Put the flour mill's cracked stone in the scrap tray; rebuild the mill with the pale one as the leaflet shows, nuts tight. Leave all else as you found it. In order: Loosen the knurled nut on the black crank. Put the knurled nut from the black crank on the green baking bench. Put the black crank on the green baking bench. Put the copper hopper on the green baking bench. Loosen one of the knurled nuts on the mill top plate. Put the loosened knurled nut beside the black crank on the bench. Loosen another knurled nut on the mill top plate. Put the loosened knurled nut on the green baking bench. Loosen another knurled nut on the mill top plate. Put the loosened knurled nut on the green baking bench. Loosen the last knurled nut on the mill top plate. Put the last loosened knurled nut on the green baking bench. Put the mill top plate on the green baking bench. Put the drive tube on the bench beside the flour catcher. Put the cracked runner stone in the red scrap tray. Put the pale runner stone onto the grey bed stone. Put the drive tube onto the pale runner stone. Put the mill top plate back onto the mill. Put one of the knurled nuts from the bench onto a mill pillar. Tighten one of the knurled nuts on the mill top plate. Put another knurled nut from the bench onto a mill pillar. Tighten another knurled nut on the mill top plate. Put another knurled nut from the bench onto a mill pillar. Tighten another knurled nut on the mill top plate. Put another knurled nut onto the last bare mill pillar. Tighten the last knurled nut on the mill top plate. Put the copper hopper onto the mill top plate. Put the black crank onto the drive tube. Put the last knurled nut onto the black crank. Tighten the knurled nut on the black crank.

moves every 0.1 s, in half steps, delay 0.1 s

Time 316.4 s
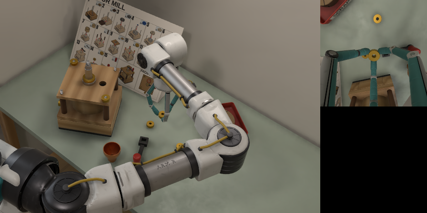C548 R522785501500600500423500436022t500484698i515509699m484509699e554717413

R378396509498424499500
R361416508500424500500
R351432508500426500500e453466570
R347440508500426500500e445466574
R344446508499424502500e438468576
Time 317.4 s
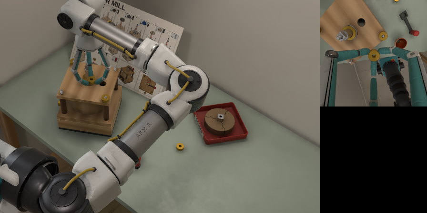C548 R461754505500600500527500404022t500484698i515509699m484509699e530699444

R372516507502438501500e427514558
R406544505500446503500e448528543
R439560502500454503500
R469560502500466500500
R486548499502474501500
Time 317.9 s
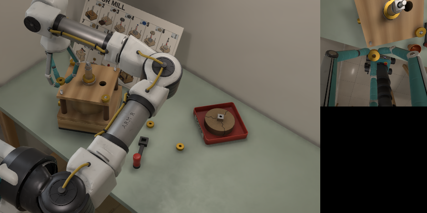C548 R439761506500600499565500424022t500484698i515509699m484509699e515702456

R494528498
hold
hold
R496500499
hold
hold
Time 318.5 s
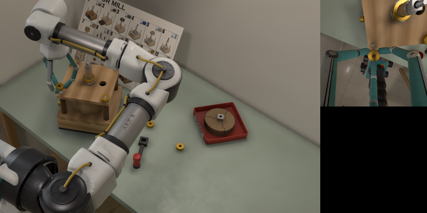C548 R438766506500600500571500430022t500484698i515509699m484509699e515706457

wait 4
R497500500500496500500
R498504503500488500500
R497506508500480500500
R498508509498478499500
R497508510500476500500
